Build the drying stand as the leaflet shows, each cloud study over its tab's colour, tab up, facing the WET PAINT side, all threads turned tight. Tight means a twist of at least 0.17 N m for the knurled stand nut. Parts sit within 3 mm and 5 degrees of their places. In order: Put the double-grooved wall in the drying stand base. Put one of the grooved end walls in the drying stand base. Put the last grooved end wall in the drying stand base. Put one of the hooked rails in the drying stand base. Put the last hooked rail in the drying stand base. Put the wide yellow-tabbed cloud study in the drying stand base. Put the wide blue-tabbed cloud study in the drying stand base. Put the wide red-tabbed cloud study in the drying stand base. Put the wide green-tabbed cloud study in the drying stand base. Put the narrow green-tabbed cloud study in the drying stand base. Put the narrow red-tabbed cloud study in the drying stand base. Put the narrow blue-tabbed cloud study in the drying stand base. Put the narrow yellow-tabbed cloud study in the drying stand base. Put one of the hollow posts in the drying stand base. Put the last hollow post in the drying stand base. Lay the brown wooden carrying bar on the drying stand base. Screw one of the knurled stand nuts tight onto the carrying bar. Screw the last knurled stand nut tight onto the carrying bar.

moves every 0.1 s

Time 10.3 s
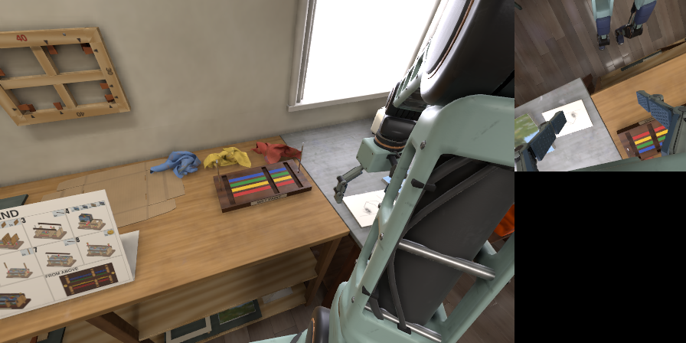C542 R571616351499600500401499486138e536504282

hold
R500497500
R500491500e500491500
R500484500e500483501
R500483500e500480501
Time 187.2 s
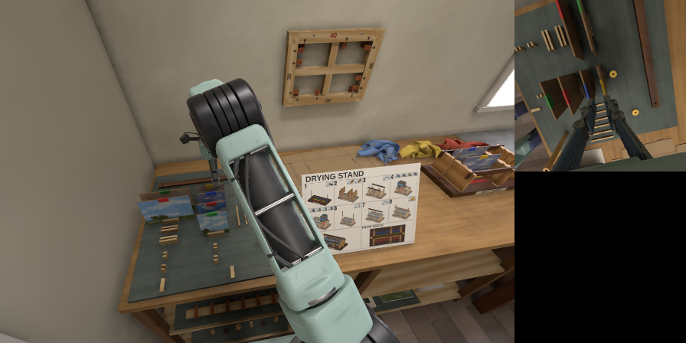C542 R457640395500600496483504598020e486539321

R447501483499500500500
R448501483
R449501483
R448501483
R449501483499499500500
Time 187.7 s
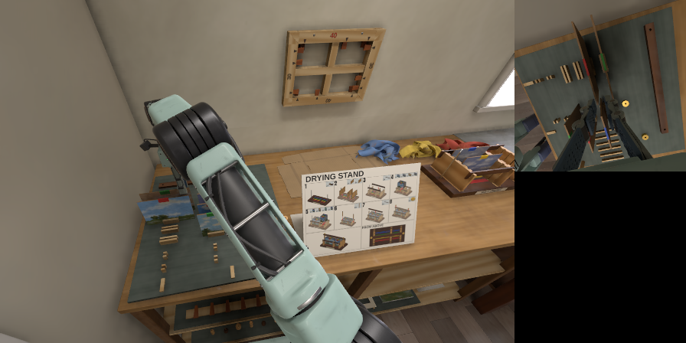C542 R429641386501600495483505598020e473547318

R454501485
R463501488
R479501492
hold
hold
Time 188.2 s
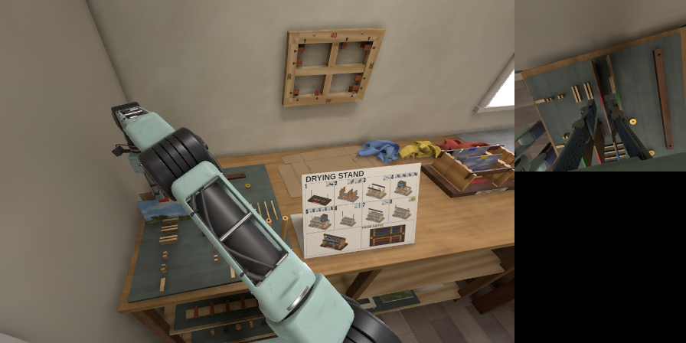C542 R413641380501600494482506598020e467556317

hold
hold
hold
R500509501
R500518501
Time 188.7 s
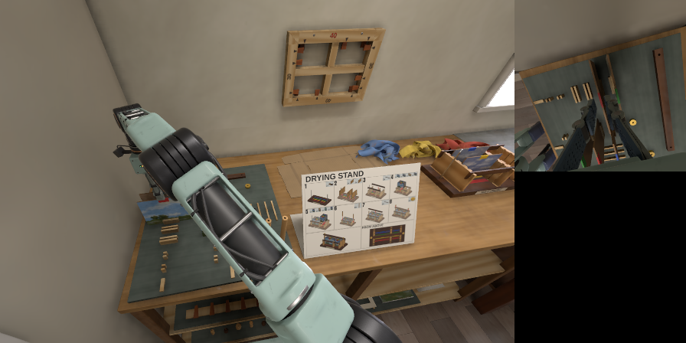C542 R413644381501600494482506598020e466557317

R500520500499500500500
R500514500
R500509500
R500506500
hold
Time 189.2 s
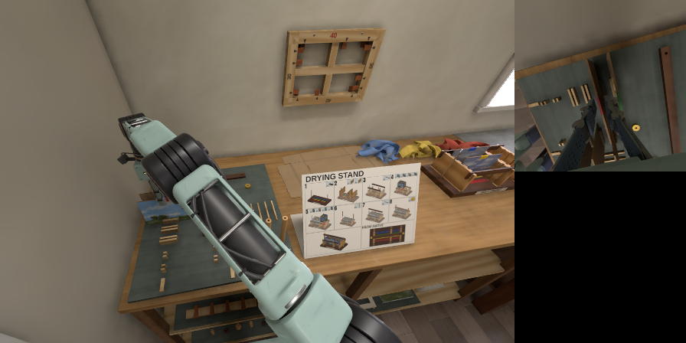C542 R413650381501600493482507598020e466560318

hold
R500500500500500500480
R500500500
hold
hold
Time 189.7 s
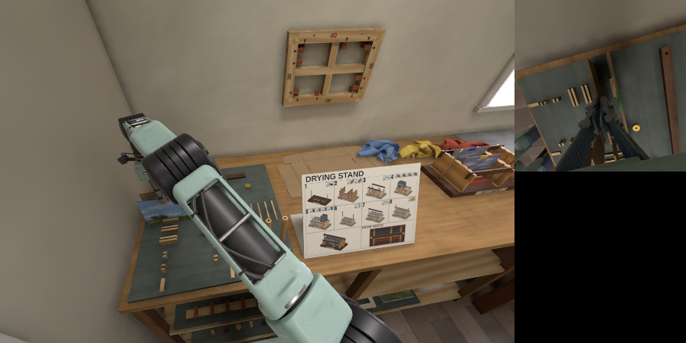C542 R413650381501600493482507598003e466560319

hold
hold
R500496500
R500481500
R500463500
R501451500
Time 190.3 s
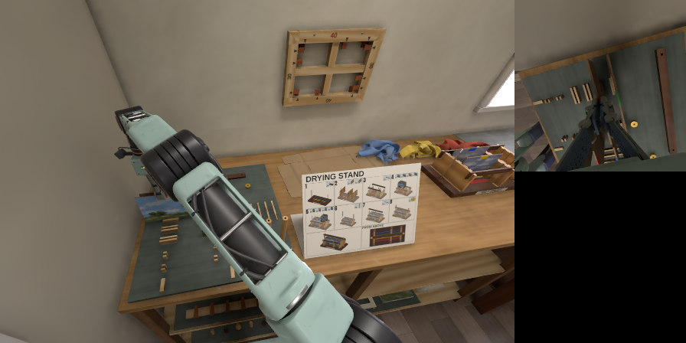C542 R413642381501600494482506598003e467557318

R501447500
R503445501
R507447501500500500500
R516449504
R526454506
